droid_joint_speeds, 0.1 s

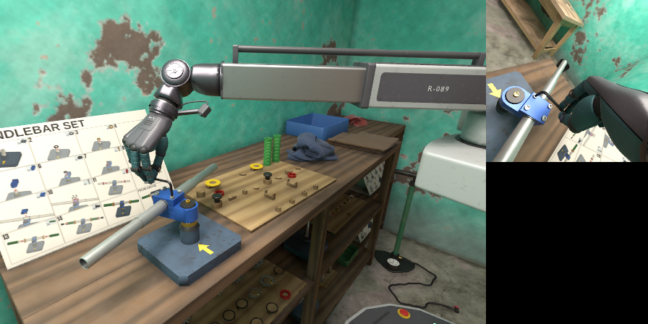R joints -56 91 289 32 -71 -73, 430 739 173, 11 5 -99, -51 86 -1, 0, tips 16 40 122, 25 56 121, 7 54 122, -8 29 64, -17 31 57. Torso joints 687. Base. Camera -169 892 433, 78 -52 -36, -55 -83 2

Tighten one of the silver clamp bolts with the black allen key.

[0.00, 0.00, -0.026, -0.06, 0.09, 0.16, 1.00, 0.000, 0.000, 0.000, 0.000, 0.000, 0.000, 0.000, 0.000, 0.000, 0.000, 0.000, 0.000, 0.000, 0.000, 0.000, 0.000, 0.000, 0.000, 0.00]
